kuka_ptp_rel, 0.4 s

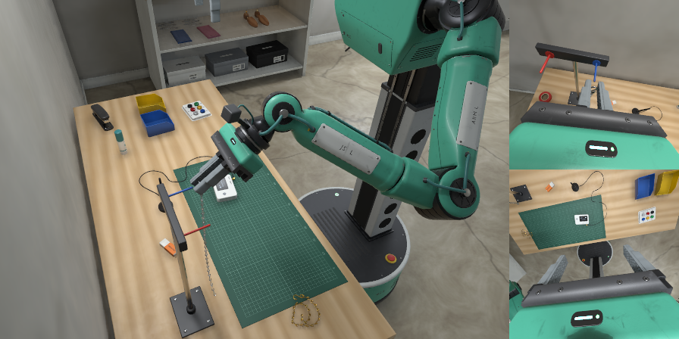R joints 105 27 -82 94 -75 104 -111, 571 -87 545, 0 0 -100, 0 -100 0, 110. L joints 40 39 -32 105 24 -72 36, 735 299 362, 81 0 -58, 0 -100 0, 12. Torso joints 787. Camera 857 805 873, -31 -67 -68, -91 42 1

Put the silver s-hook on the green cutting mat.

L: PTP_REL {A1 -3.23, A2 8.54, A3 1.01, A4 8.47, A5 12.64, A6 -6.94, A7 -3.35}
L: GRIP(0.0)
